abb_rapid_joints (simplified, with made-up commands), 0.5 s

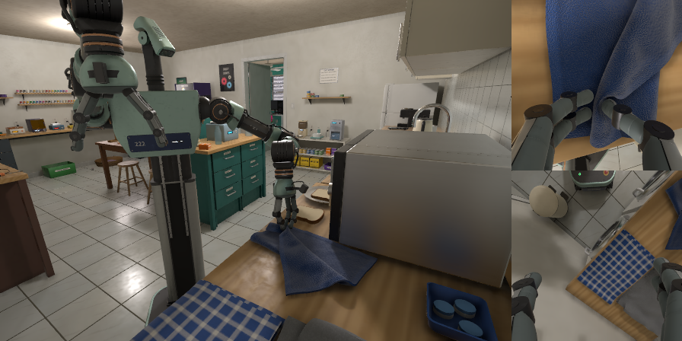R joints 105 -23 11 6 -115 -65, 622 13 1274, 0 0 -100, 0 100 0, 126, tips 0 -75 146, 12 74 147, -12 74 147. L joints -5 62 119 58 -83 151, 448 400 950, 27 -5 -96, 56 -81 20, 10, tips 0 15 146, 12 -12 147, -12 -13 147. Torso joints 749. Camera 1132 167 1347, -94 19 -29, 21 98 -3
T_ROB_R: MoveAbsJ [105.3,-23.0,10.8,6.5,-114.8,-65.0], v10, fine, tool0;
T_ROB_R: g_MoveTo 126.1;
T_ROB_R: Set_thumb [0.0,-74.9,145.6];
T_ROB_R: Set_index [11.5,73.6,146.7];
T_ROB_R: Set_middle [-11.5,73.6,146.7];
T_ROB_L: MoveAbsJ [-5.0,61.7,118.5,58.4,-83.1,150.8], v10, fine, tool0;
T_ROB_L: g_MoveTo 10.2;
T_ROB_L: Set_thumb [0.0,14.6,145.5];
T_ROB_L: Set_index [11.5,-12.1,146.8];
T_ROB_L: Set_middle [-11.5,-13.3,146.8];
Set_torso [748.8];

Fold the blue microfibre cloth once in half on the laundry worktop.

T_ROB_R: MoveAbsJ [105.2,-22.9,10.8,6.4,-114.7,-65.1], v10, fine, tool0;
T_ROB_L: MoveAbsJ [3.9,60.0,119.0,60.7,-91.1,151.2], v150, fine, tool0;
T_ROB_L: g_MoveTo 46.5;
T_ROB_L: Set_thumb [0.0,32.6,145.5];
T_ROB_L: Set_index [11.5,-31.1,146.8];
T_ROB_L: Set_middle [-11.5,-31.3,146.8];
